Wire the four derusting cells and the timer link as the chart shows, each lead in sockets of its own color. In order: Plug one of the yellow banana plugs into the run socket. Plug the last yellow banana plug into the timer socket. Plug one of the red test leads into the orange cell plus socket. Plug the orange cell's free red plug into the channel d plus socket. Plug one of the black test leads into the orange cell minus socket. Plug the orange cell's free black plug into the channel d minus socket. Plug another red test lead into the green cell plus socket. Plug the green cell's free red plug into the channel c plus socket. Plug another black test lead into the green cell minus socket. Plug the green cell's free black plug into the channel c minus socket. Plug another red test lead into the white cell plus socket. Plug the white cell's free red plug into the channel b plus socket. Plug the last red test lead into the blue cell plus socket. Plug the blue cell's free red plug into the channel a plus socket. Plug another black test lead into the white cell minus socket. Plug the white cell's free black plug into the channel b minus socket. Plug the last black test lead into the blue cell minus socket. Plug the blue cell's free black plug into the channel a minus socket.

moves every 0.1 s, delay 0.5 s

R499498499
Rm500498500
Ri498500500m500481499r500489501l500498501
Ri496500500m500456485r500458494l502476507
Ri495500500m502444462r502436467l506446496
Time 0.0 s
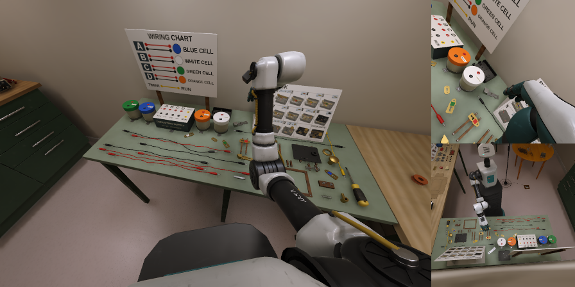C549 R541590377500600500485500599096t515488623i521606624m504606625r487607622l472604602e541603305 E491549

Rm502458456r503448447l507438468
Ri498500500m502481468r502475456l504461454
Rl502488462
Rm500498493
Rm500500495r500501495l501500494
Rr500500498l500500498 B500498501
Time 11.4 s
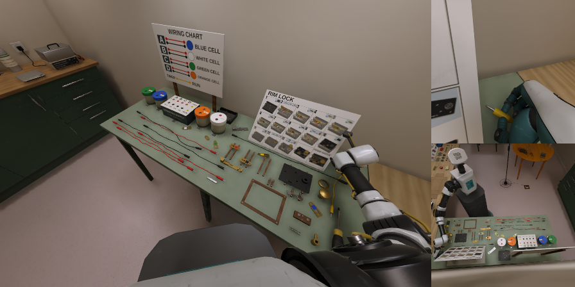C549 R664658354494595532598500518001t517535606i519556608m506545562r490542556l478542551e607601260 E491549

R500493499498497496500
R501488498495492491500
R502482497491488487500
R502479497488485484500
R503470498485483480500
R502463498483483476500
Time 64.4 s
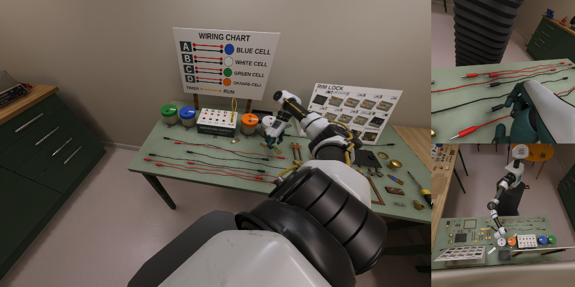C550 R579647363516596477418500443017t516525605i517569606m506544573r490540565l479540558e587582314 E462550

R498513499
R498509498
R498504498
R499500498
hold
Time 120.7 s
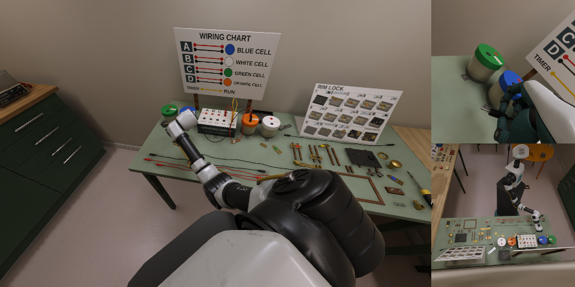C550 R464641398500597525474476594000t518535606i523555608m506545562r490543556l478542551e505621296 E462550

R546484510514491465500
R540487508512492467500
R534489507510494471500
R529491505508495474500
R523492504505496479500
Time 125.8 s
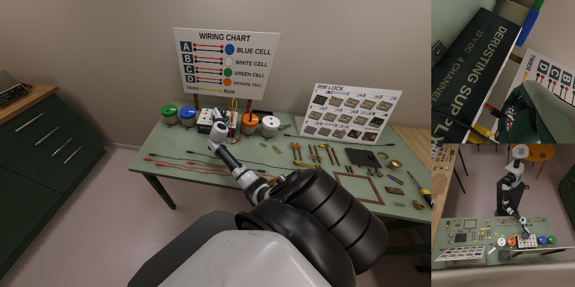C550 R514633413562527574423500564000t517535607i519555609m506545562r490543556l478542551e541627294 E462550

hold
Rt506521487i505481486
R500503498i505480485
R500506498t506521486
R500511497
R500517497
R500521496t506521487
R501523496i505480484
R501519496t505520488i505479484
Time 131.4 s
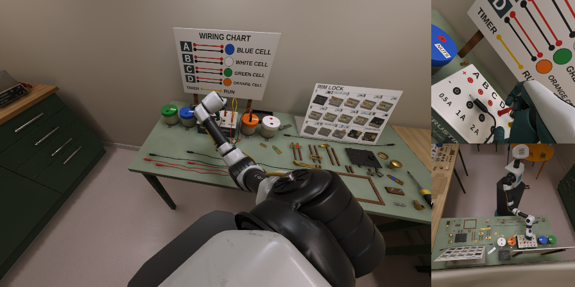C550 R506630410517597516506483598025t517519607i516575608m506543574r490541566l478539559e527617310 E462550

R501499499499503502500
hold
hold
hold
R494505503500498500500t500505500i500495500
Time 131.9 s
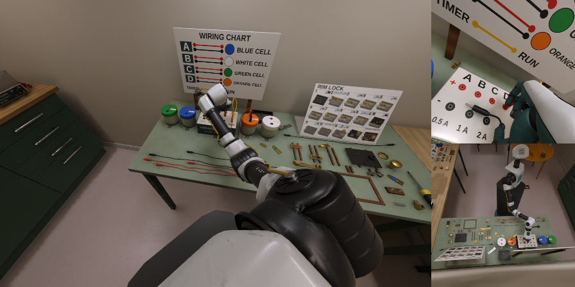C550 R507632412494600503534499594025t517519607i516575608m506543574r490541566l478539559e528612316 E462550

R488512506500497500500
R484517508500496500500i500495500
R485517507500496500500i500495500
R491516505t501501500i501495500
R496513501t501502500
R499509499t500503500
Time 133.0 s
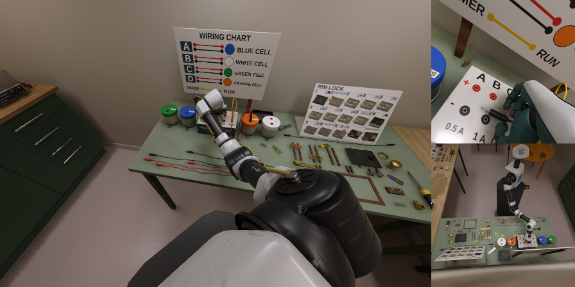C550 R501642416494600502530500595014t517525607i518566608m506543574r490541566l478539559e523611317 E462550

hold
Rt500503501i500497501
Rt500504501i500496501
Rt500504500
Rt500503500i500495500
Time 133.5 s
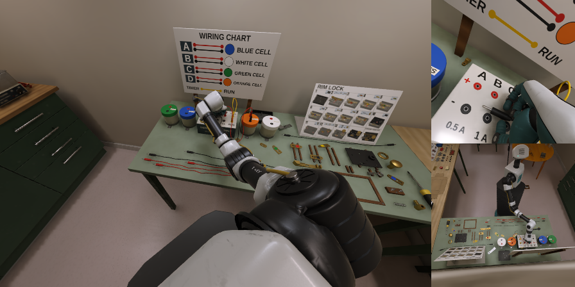C550 R501643416494600502530500595008t517530606i518563607m506543573r490541565l478539559e523611316 E462550

Ri500495500
Rt500498500i501495500
Rt500496500i501495500
Ri501494500
Rt500502499i500497498
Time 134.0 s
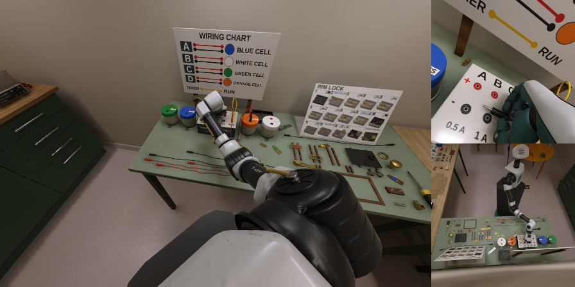C550 R501643416494600502530500595004t517533606i518561608m506544574r490540566l478539559e523611316 E462550

Rt501511496i501493495m500500498r500501498l501500498
Rt502517492i503488491m500500497r500500497
Rt502518490i503485489m500500497l501501497
R500496499t502518490i504484489m500500497r500500497
R500493499m500500497r500500497l501500498
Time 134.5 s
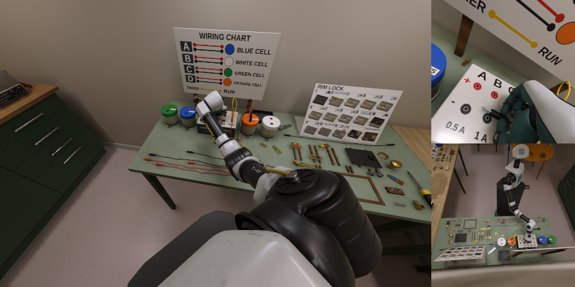C550 R501643416494600502530500595003t517531607i519553609m506544574r490540566l478539559e523611316 E462550

R500489499m500500497r500500497l500500498
R500487498m500500497r500500497l500500498
R499485498
R499484498m500500497r500500497l500501498
R500487499
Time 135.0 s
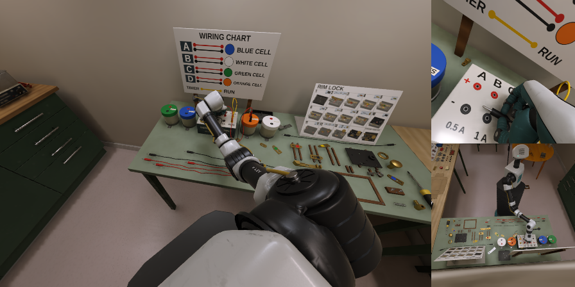C550 R501643416494600502530500595000t518534607i519554608m506544570r490540563l479540556e523611316 E462550

R500492499
Ri504483488m500501498r500501499l500501498
hold
R500498498
Rm500500499r499501499
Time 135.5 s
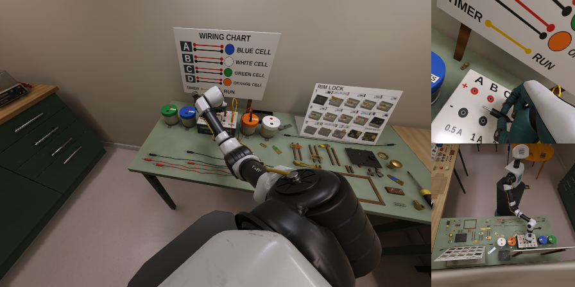C550 R501637416494600502530500595000t518534607i519554608m507544566r490540559l479540553e523610318 E462550

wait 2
R499489499r500502499
R499481499
R501477498503496496500
R503482497506491491500
R504488497509484485500
R505492497511480480500
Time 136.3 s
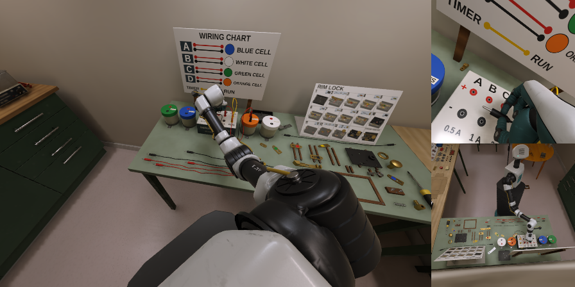C550 R501636416494600502530500595000t518534607i519554609m507545563r490541557l478542551e523610318 E462550

R507494496512477475500
R509494495513476471500
R510493494513476468500
R510493493513476467500
R510492492513476465500
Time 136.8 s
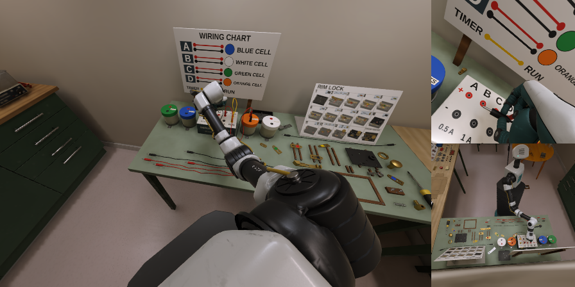C550 R502629416503600508519491598000t518534607i519554609m507545563r490543556l478542551e524611317 E462550

R510492492512477465500
R510493493511479465500
R509493493510482467500
R508495493509485470500
R507495494507488474500
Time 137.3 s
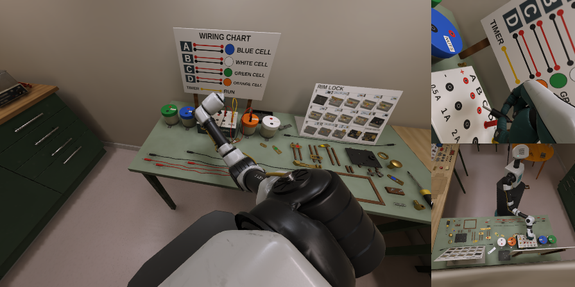C550 R508626415540585536472474592000t518534607i519554609m507545563r490543556l478542551e528618309 E462550

R505496495505490479500
R504496496504492484500t502519489
R502497497503496490500
hold
hold
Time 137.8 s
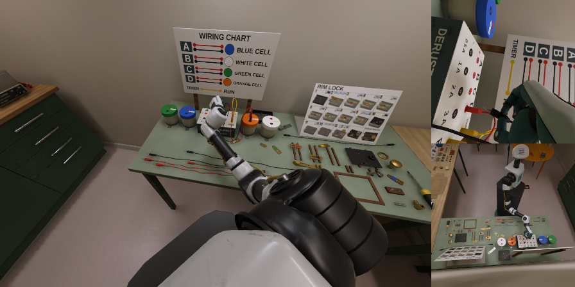C550 R513622414560547565432487572000t518534607i519554609m507545563r490543556l478542551e537624300 E462550

hold
hold
hold
hold
hold
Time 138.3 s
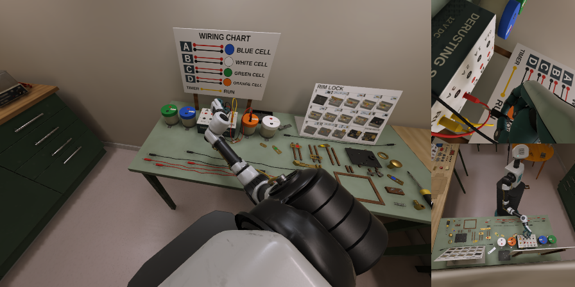C550 R515620413562528574423500564000t518535607i519554609m507545563r490543556l478542551e541626297 E462550

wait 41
R499514499501500497500
R498529499501500495500
R498534499501500495500
R498524499
R499515499
R500510499
R500504499
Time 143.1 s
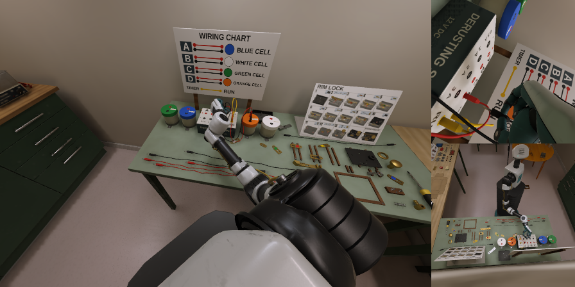C550 R515621413562527574424500565000t518535607i519554609m507545563r490543556l478542551e541626296 E462550

hold
hold
hold
hold
hold
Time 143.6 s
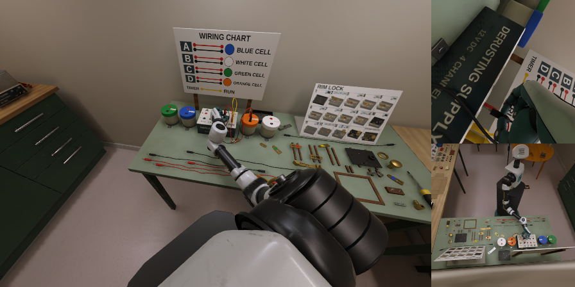C550 R514633413563523574424503565000t518535607i519554609m507545563r490543556l478542551e540627294 E462550

R500500499t502520487i504481486
R500503499t503521486i505480485
R500508499t503522486
R500513498
R500517497i505479484
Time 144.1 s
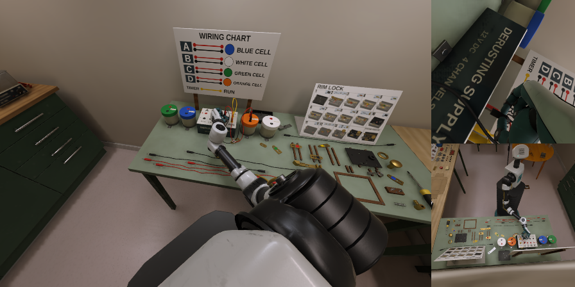C550 R514634413563524574424503565000t518535607i519554609m507545563r490543556l478542551e540627294 E462550

R500517496
R501517497
R501516497498500500500
hold
R501511498
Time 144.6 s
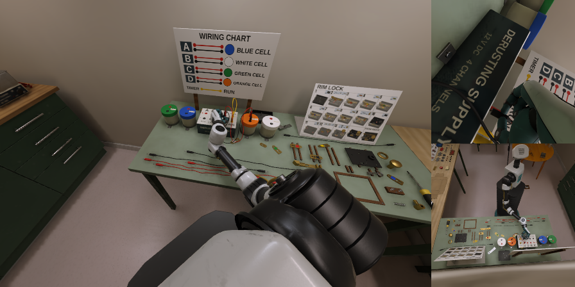C550 R514636413563523574424503565000t517535607i519554609m507545563r490543556l478542551e540627294 E462550

hold
hold
R500507498
R499504499t506516490i504485488m500499502r500499502l500499501
R499502499t504506496i501497495m500499506r500499504l501498506
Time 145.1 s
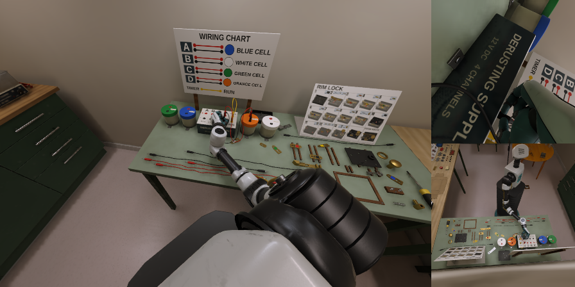C550 R514639413563523574423502564000t514535607i518555610m507545563r490543556l478542551e540627294 E462550

R499501499t504498500i500506498m500497509r500497507l501498505
R499500498t503497501i499507499m500500509r500498508l500499504
R499495499500500500500t502496501i499507500r500499505
R500478500500500502500t501497500i499503500m500500502r500500502l500500502
R502464501499500505500t501499500m499500501r500500501
R501468500i500499500r500500501
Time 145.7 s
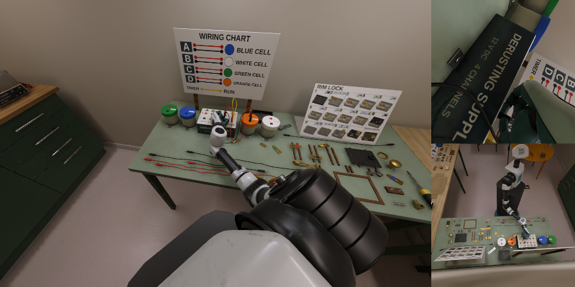C550 R514639413563524574423503564000t515535606i519556608m507544566r490542559l479540554e540627294 E462550

Rt500501500l500500502
hold
hold
Rt499500500
Rt499493500i499506500
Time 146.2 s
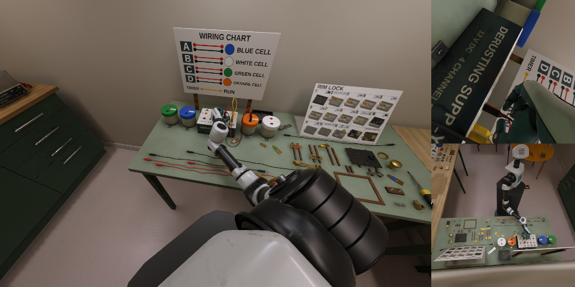C550 R515632413562527574423501564006t518532607i518562608m506543574r490540565l478539558e541627294 E462550

R500497499t498487501i498513500
R499496498t499487501
R497495497
R495495494t500496499
R491492488t499498499
R486489482t499498499
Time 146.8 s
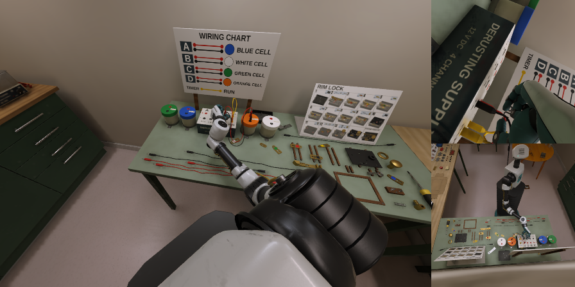C550 R515630413562528574423500564010t517529607i517565608m506543574r490540566l478539559e541627294 E462550

R481483476500500501500t499499499
R481479472500500503500
R491486469502500514500
R504499467503500526500t500501500
R515510460503501535500
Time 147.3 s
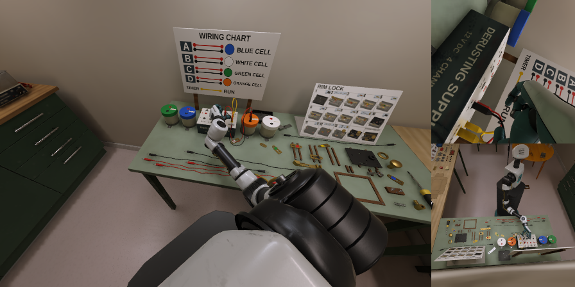C550 R512628410562528574423500564026t517519607i516575608m506543574r490540566l478539559e540627293 E462550

R520514452500502539500
R522516446497503540500
R522517443494504540500
R521518442490505538500
R522519442487506537500
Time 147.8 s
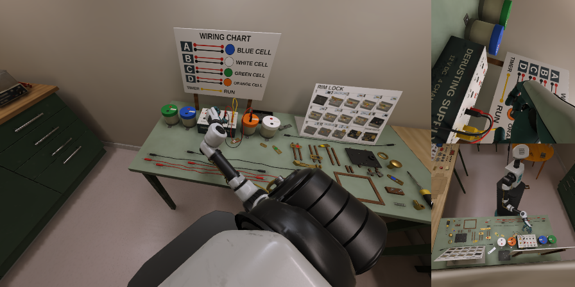C550 R509624397554539574425482564026t516519606i516575608m506543574r490540566l478539559e540631284 E462550

R521518443485508535500
R521519444483510533500
R519517449482511530500
R516515455482511525500
R513512463484510521500
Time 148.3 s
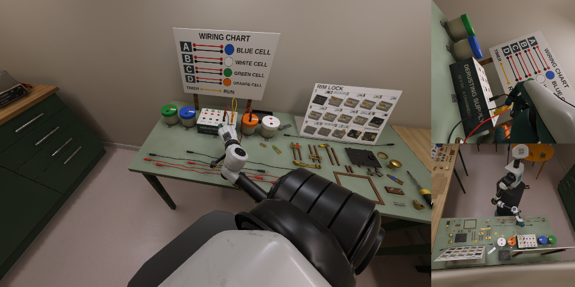C550 R517634371522571567454447571025t516519606i516575608m506543574r490540566l478539559e568626265 E462550

R510510469487509516500
R505505481492506510500
hold
R498500499499501500500
hold
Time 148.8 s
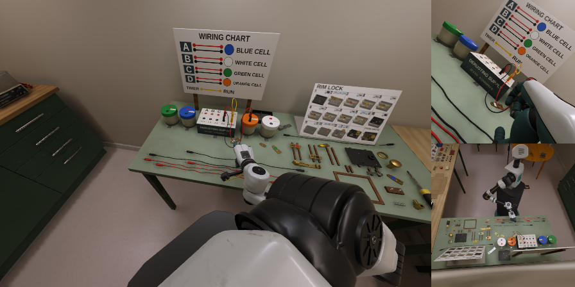C550 R525643346490589544492455589025t516519606i516575608m506543574r490540566l478539559e593608254 E462550

hold
hold
hold
hold
R497500501
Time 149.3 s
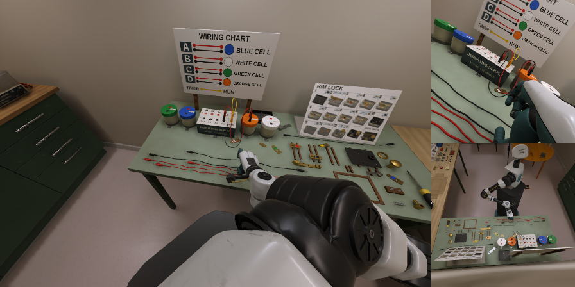C550 R527645339482591536503464593025t516519606i516575608m506543574r490540566l478539559e599600252 E462550

R496500501
hold
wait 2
B502501500
B508507500
B518516500
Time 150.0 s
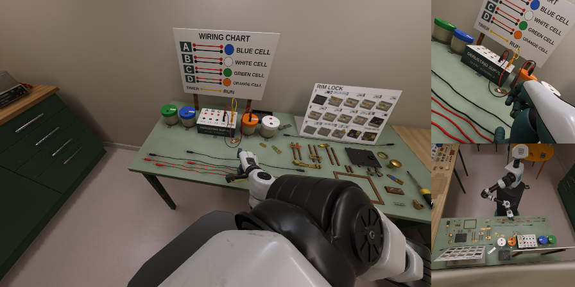C550 R527646339483592536503464593025t516519606i516575608m506543574r490540566l478539559e598601250 E462550

B529525500
B538532499
B544537499
B548541499
B547541500
B545539500
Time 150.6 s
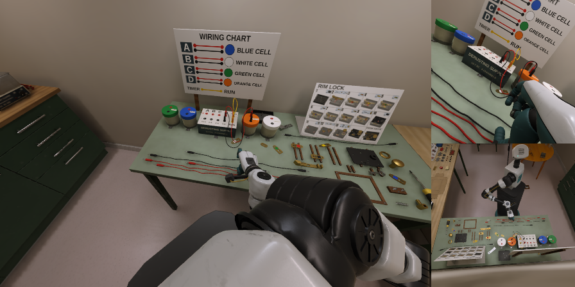C550 R526646339482591536503464593025t516519606i516575608m506543574r490540566l478539559e594602250 E462550

B540534500
B531526499
B521518499
B511509500
hold
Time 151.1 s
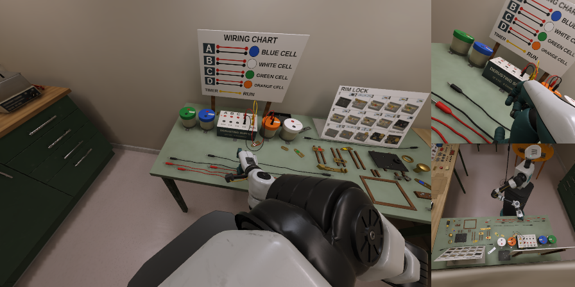C550 R527646339483592536503464593025t516519606i516575608m506543574r490540566l478539559e598602250 E462550

hold
hold
hold
hold
hold
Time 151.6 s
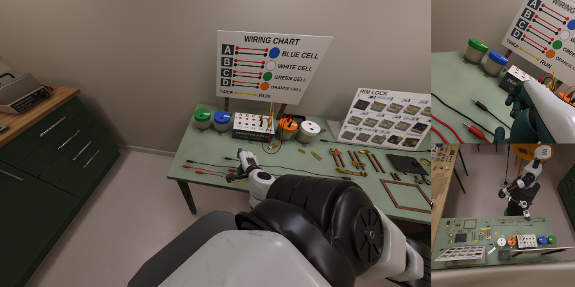C550 R528646339483592536503464593025t516519606i516575608m506543574r490540566l478539559e601601250 E462550

hold
hold
hold
hold
hold
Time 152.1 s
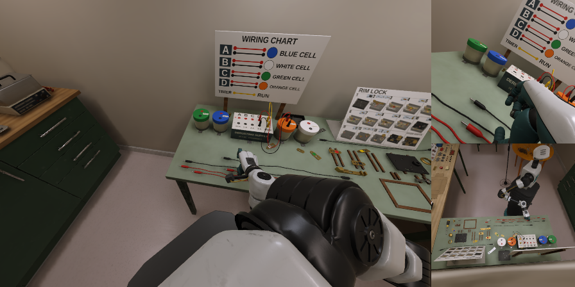C550 R527646339483592536503464593025t516519606i516575608m506543574r490540566l478539559e597602250 E462550

R496504501496505504500t501508500i500495500
R494509502491509508500t502509500i501495500
R492515503486514511500t501508500i500495500
R490519503483516511500t500499500i501495500
R488522502482517509500t500499500i501495500
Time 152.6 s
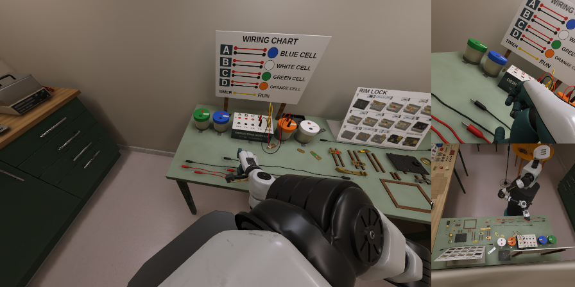C550 R527646339483592536503464593025t516519606i516575608m506543574r490540566l478539559e598602250 E462550

R488522501482515505500t500499500
R490522500486510502500t500503500i500498500
R494522500491505500500t500501499i500498499l501500500
R497520500t501505498i501494497m501500498r500500498l501500498
R499516500t500501499i500498499m501500500r499500500l501500500
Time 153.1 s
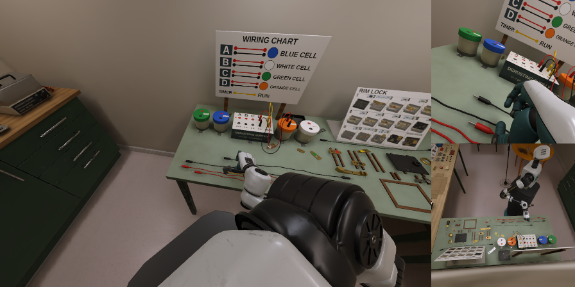C550 R525651340476594525522480595014t517527606i517569608m506543574r490540566l478539559e588612247 E462550

R499510500t500504499i500496499m500500498r500500498l500500499
R499506500t500499502i499503502m500500501r500500501l500500501
hold
Rt500498501
Ri500503500
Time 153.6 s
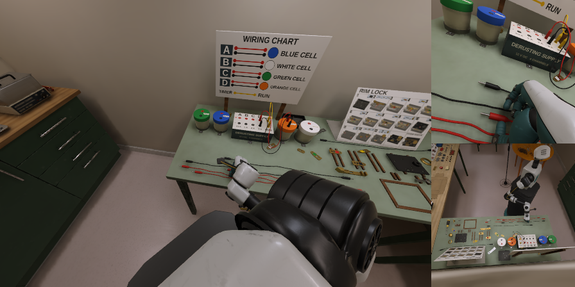C550 R522662339474596510537500593011t517528605i518564607m506543574r490540566l479539559e574622247 E462550

Ri500502501
hold
Rt500504501i500496501
Rt500505500i500495500
Ri500495500
Ri501495500
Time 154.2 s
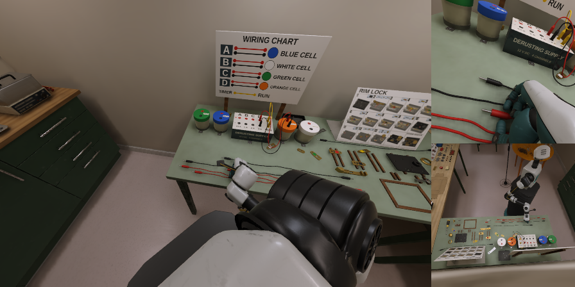C550 R522665339474596510537500593010t517529606i518565607m506543574r490540566l479539559e573623246 E462550

Ri501495500
Rt500501500i501495500
Rt500502500i500495500
Rt500501499i500497498
Rt501509496i502491495m500500498r500500498l500500499
Rt502515492i503485491m500500497r500500497l500500497
